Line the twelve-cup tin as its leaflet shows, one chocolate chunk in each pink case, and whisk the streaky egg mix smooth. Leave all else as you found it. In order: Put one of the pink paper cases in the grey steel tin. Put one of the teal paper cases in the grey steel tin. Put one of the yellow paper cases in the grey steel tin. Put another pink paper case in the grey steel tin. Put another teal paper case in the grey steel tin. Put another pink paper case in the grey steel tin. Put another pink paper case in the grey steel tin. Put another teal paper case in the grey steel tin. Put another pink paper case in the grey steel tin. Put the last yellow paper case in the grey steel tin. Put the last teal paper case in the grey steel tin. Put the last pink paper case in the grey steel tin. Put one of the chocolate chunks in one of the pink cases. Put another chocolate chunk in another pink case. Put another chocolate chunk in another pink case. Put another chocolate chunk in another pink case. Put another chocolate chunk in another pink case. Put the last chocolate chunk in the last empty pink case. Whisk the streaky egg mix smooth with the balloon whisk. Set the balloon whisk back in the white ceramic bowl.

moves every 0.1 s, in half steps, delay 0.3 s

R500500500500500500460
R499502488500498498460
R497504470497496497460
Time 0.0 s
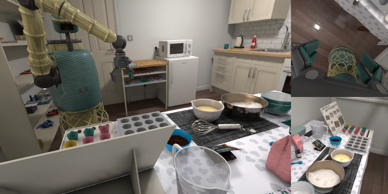C522 R461565487501600500418501442112e357448467

R493508444495494495464
R492512420494490493500
R490514404492488492500e471512453
R489516396492488492500
R488516392490486492500
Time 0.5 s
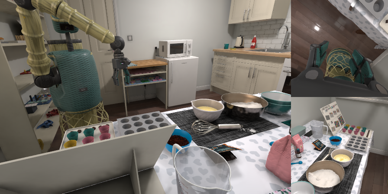C522 R460566478504600498421502439072e355449465

R490516394490486490500
R491516395490486490500e467518454
R490514394490486490500e464522451
R490514392490486490500e467522452
R490516394490486490500e467522454
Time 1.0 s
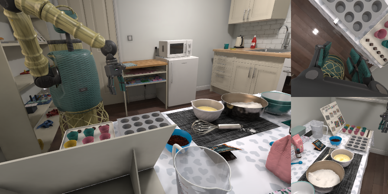C522 R457571449513599491429503429059e346452451

R492516393490488490500e467526454
R490516392490488490500
R490514392490486490500
R490514394490486490500
R491516395491488490500e466538448
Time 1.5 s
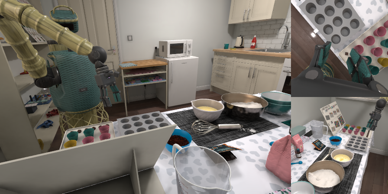C522 R455575419523596485439503421059e337460437

R492518401491488490500e466542448
R493522415492490492500e477538460
R496528439492492494500e487532470
R499528461495494495500e498522480
R499528480e504512489
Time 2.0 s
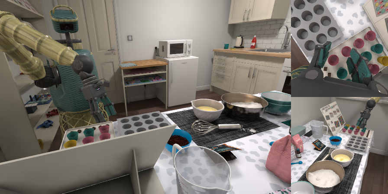C522 R452580391534592482450501414059e328470423

R500522490e507506494
R500516498e505504497
R500508500
hold
hold
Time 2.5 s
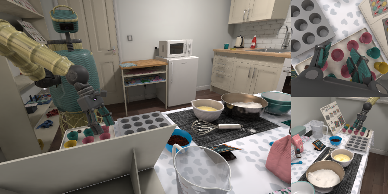C522 R451587382537591480453500412059e327476417

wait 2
R505514497
R513526493
R511532495
R504528499
R500516502
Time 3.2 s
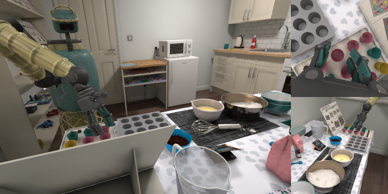C522 R451589382537591480453500412059e328477417

R500504500
hold
R500498500500500500486
hold
hold
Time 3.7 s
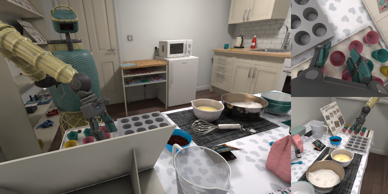C522 R453595382537591480453500412059e332479416

hold
R500496502
R502482502
R509464502e491494504
R527452508e502492508
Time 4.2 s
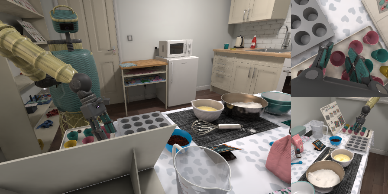C522 R453595382537591480453500412046e332479416

R547452516e523492511
R573468524498500500500e552496513
R591484529
R599496531
R601498530
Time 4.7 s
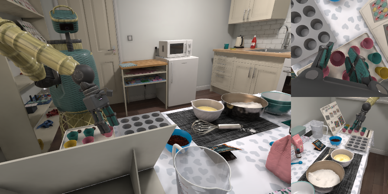C522 R459586383537591480453500412046e333477418

R602500532e586524517
R602500532e584528518
R602500532e585528522
R600498533e583528524
R597502531e580532525
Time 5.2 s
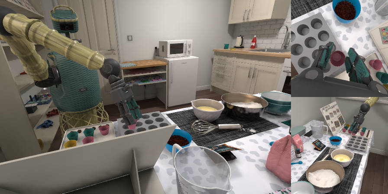C522 R485583392536591480452500412046e356481422

R588506527e573534524
R571506523
R549508518
R531510509
R517510504
